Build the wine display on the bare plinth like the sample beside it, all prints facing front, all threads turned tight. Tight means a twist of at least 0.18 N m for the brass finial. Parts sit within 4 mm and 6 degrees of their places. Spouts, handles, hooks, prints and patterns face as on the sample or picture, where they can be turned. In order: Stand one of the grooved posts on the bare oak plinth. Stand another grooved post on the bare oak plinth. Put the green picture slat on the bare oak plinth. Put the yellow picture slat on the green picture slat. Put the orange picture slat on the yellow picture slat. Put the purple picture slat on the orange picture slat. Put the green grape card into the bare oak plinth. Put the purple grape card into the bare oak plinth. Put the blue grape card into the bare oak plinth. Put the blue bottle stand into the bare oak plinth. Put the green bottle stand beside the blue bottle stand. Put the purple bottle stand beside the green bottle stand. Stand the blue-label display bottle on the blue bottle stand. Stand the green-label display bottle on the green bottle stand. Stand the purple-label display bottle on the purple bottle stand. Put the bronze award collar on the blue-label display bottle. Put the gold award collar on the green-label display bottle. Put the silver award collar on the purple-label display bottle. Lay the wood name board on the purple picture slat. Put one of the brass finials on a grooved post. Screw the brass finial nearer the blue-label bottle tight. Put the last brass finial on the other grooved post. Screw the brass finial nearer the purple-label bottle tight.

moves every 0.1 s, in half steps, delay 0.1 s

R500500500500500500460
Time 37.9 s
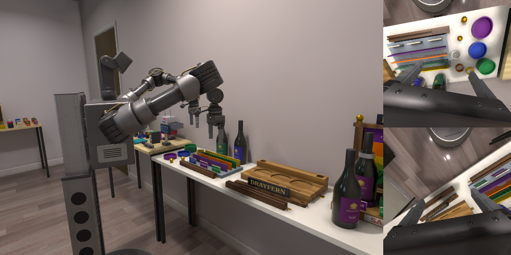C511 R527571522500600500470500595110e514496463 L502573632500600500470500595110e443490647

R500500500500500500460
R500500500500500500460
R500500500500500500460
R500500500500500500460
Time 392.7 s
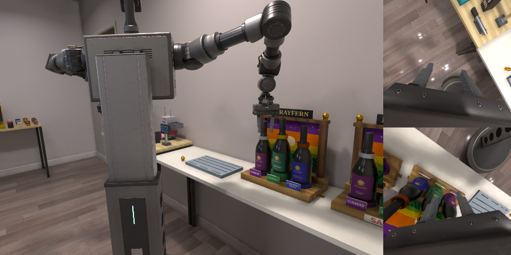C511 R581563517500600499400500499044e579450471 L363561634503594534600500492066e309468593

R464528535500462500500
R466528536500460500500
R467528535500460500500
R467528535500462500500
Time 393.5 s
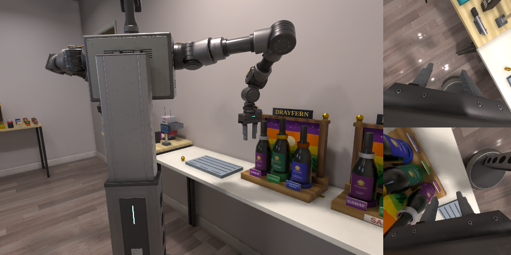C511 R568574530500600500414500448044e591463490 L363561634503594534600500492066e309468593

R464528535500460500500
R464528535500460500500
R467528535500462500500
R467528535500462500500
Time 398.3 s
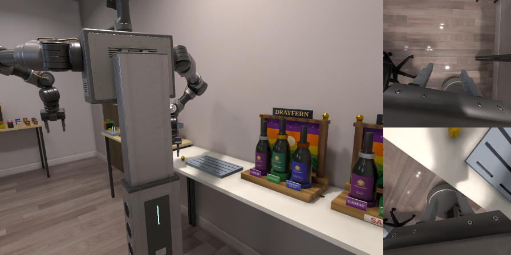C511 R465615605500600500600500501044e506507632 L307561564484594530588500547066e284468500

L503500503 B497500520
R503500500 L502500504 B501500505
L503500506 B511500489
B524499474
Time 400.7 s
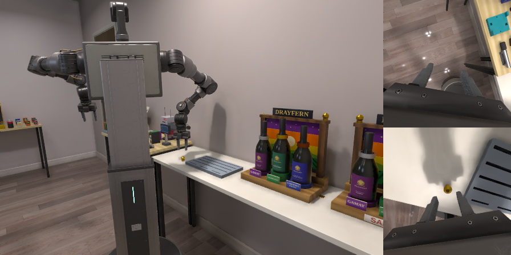C511 R480615639500600500594500465044e528506650 L318561658495594534599500512066e274468607

R501510496
R503520491
R503522491
R500516497
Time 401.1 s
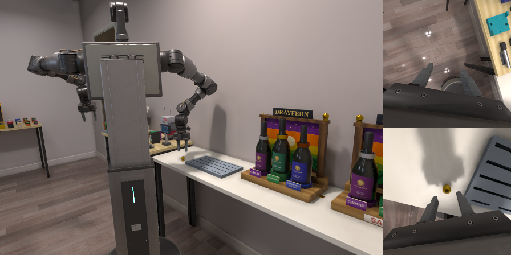C511 R480619638500600500594500465044e528508649 L318561658495594534599500512066e274468607

R500510500
hold
hold
hold
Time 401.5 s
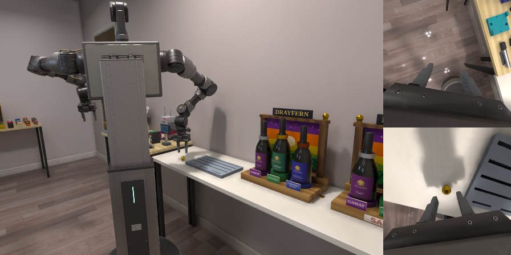C511 R480620638500600500594500465044e528509649 L318561658495594534599500512066e274468607

hold
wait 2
R499514501
R499530501
R500544503
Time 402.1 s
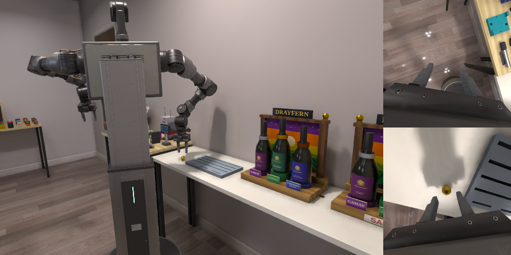C511 R480622638500600500594500465044e527511649 L318561658495594534599500512066e274468607

R501550501
R500544500
R500532500
R499516501
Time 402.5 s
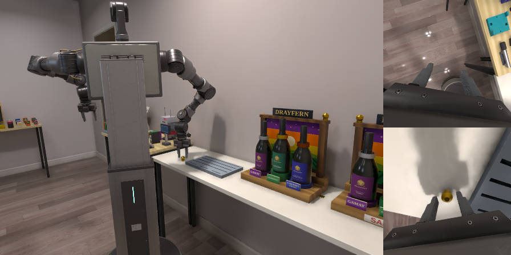C511 R480632638500600500594500465044e524516647 L318561658495594534599500512066e274468607

R499506499
hold
hold
R500500500501500501495
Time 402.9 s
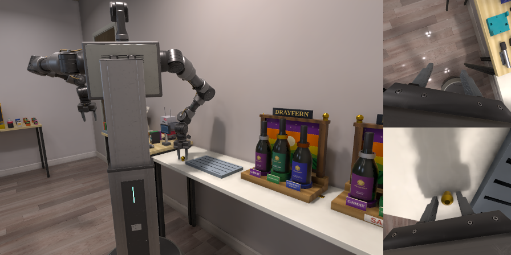C511 R480632638500600500594500465044e524517647 L318561658495594534599500512066e274468607

hold
hold
R500500500500500500495
hold
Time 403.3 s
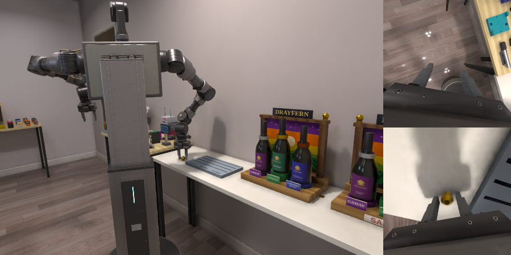C511 R480632638500600500594501465034e524517647 L318561658495594534599500512066e274468607

R500500500500500500495
hold
R500500500500500500495
hold
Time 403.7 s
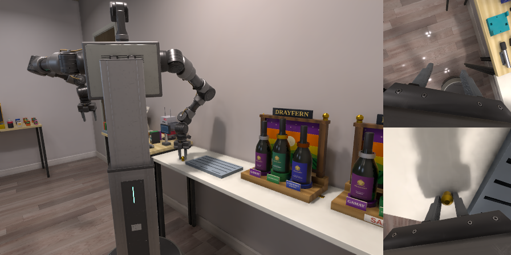C511 R480632638500600500594500465026e524517647 L318561658495594534599500512066e274468607

R500500500500500500495
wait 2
R500494500
R500472500
R504444498500504500500e517464511
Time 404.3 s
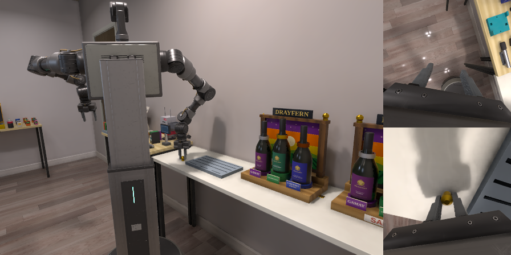C511 R480629638499600500594501465026e525516647 L318561658495594534599500512066e274468607

R524428489500512500500
R545424479499522499500
R563428469500530500500
R574434463500536500500
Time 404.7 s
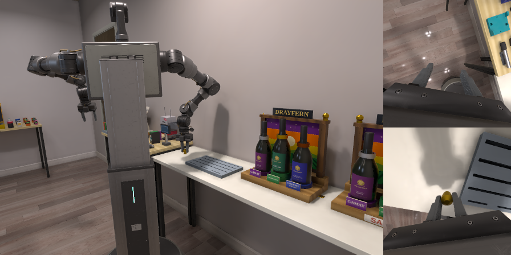C511 R488615634500600500588500452026e537505644 L318561658496594534599500512066e274468607

R582438460500538500500
R581440461500540500500
R578440461500540500500
R578440461499540499500
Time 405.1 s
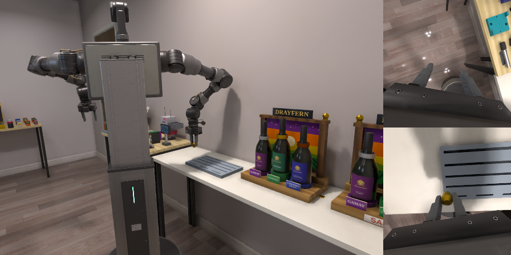C511 R507601625500600501568501427026e555493628 L318561658496594534599500512066e274468607

R578440461499538499500
R578440461500538500500
R578440461500538500500
R580440460500540500500
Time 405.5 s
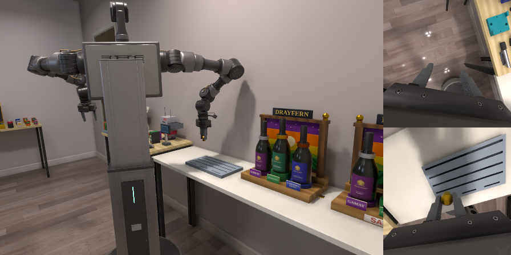C511 R523588617500600500545500411026e568479605 L318561658496594534599500512066e274468607

R580438460500540500500
R578438461500540500500e520446359
R577440463500538500500e508456367
R578440461500540500500
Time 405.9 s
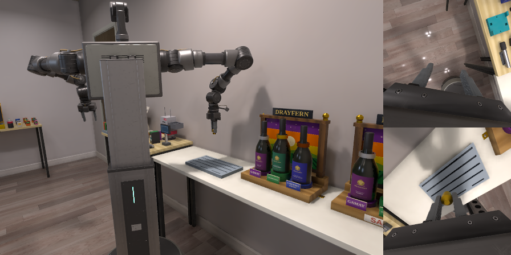C511 R539575609500600501518501402026e573468577 L318561658495594534599500512066e274468607

R581440461499540499500
R580440462499538499500
R580438462500538500500
R580438462500540500500e474460417
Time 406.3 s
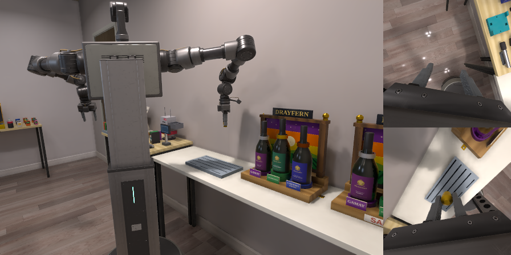C511 R554564601500600500494500400026e569457555 L318561658495594534599500512066e274468607

R578440461500540500500
R578440461500540500500
R581440461500538500500
R580440462499538499500
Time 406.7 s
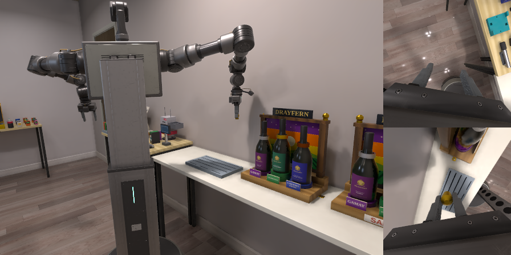C511 R573550592499600500462500407026e563449542 L318561658495594534599500512066e274468607

R578440464499538499500
R577440463500538500500e481474479
R578440461500540500500e484476485
R578440461500540500500e489476495
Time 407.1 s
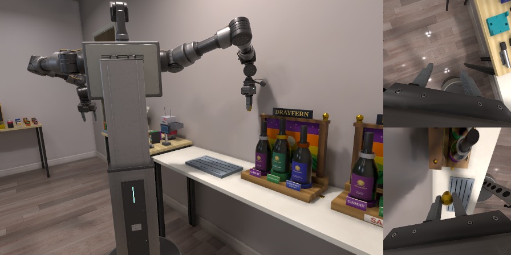C511 R587539585499600500440500420026e559443537 L318561658495594534599500512066e274468607

R573448464499536499500
R564462470499530499500
R542492479499520499500
R524518489500512500500
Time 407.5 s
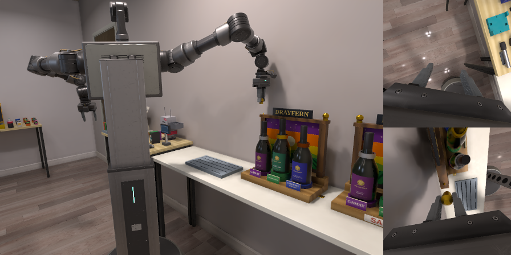C511 R600531579500600500424500435026e558440539 L318561658495594534599500512066e274468607

R510530495
R504526498
R500516500
hold
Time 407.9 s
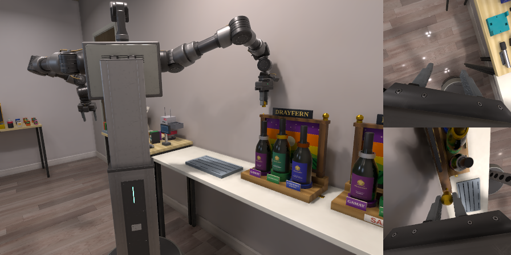C511 R601536578499600500423500436026e560443539 L318561658495594534599500512066e274468607

R497500500
hold
hold
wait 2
R500514500
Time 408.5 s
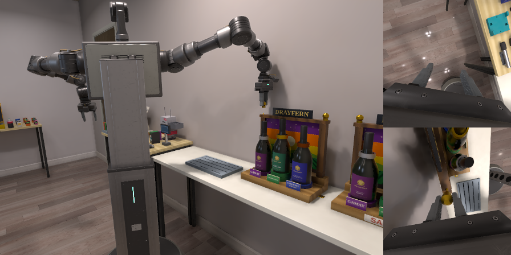C511 R601536578499600500423500436026e560443539 L318561658495594534599500512066e274468607

R499528499501502499500
R499534499
R500530497
R500522500
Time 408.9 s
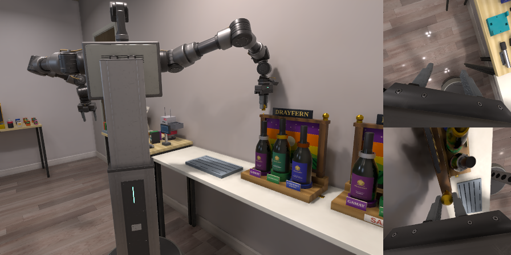C511 R601543578500600501423500437026e561447539 L318561658495594534599500512066e274468607

R500514500
R500508500
R499504499
hold
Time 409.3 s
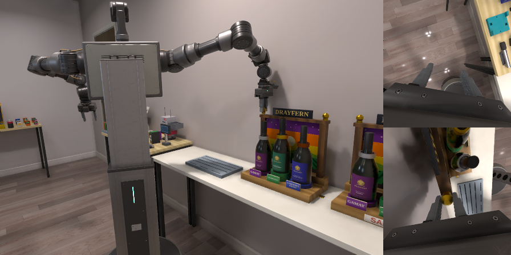C511 R601545578500600500423500437026e561448539 L318561658495594534599500512066e274468607

R500500500
hold
hold
hold
R499500499499514501492
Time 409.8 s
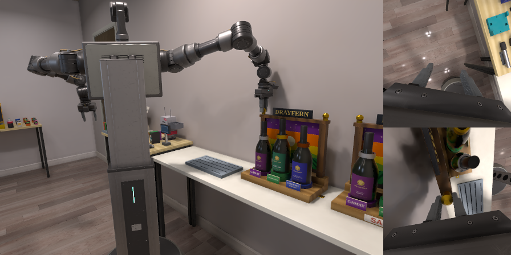C511 R601545578500600500422500437026e561448539 L318561658495594534599500512066e274468607

R499500499499532501500
R499500499500564500500
R499500499500592500500
R500500500499608501500e503516497
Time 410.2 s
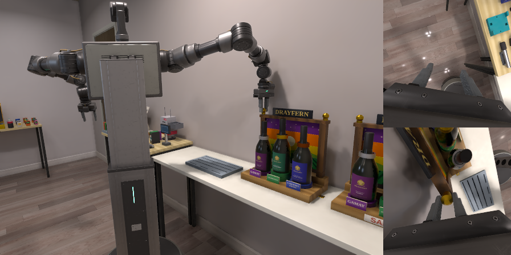C511 R601545578501600500403501474025e561451538 L318561658495594534599500512066e274468607

R500500500499612501500
R500502500499610501500e501504501
R500502500500610500500e502500504
R500502500500612500500e500496503
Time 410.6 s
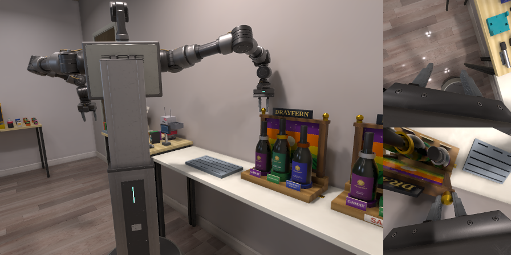C511 R601545578501600500414500551025e562453537 L318561658495594534599500512066e274468607

R500502500501612501500e500500500
R500502500501612501500e502498504
R500502500501612501500e501502501
R500502503500612500500
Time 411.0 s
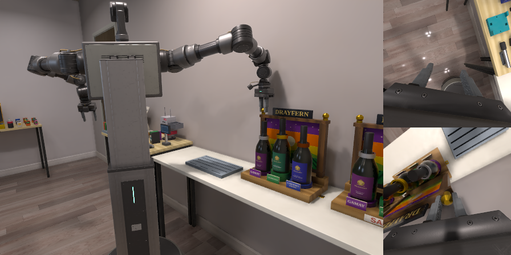C511 R601545578500600500477500597025e562452538 L318561658496594534599500512066e274468607

R500502503500604500500
R499502501501568501500
R500502500
hold
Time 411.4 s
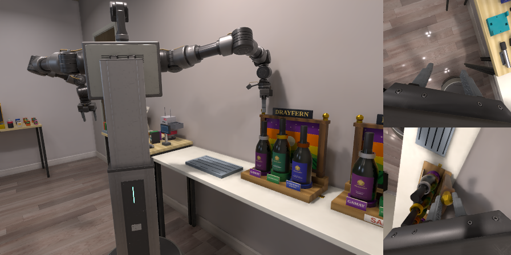C511 R601545578500600500527500596025e562455537 L318561658495594534599500512066e274468607

hold
R499500501500486500510
R499500501500468500508
R499500501501438501500
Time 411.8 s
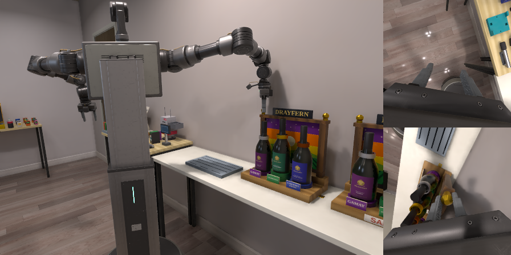C511 R601546578500600500516500599035e562454537 L318561658495594534599500512066e274468607

R500498500501414501500
R500498500500400500500
R500500500500398500500
R500500500500396500500
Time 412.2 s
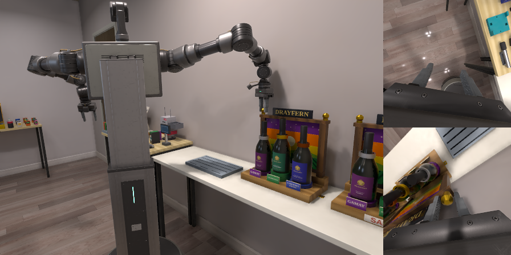C511 R601545578500600500444500583033e562449539 L318561658495594534599500512066e274468607

R500500500500398500500
R500500500500398500500
R500500500500398500500
R500498500500398500500
